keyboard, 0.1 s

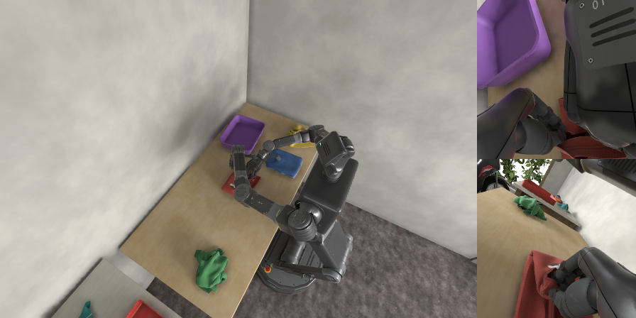R 90 1320 848, -20 92 -34, -67 -38 -64, 0, tips 15 46 121, 22 56 125, 3 54 124, -12 50 122, -28 52 109. L -11 1321 911, -20 92 -34, -12 -37 -92, 0, tips 14 -41 125, 20 -52 126, 5 -52 126, -13 -47 122, -28 -49 109. Base. Camera 1383, 0 80 60, 100 0 0

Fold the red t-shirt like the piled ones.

R> d4 f6 w6 L> d4 f6 w6
